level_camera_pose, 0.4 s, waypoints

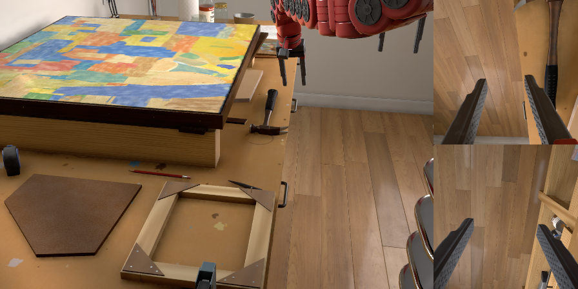R 491 402 1308, 0 100 0, -98 0 18, 80. L 238 546 1432, 19 95 23, -96 13 25, 47. Camera 698, 0 47 88, 100 0 0
R623600577500600500402500518080 L559636608519595523404513525047

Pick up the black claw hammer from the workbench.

L548654613517584552404503527047
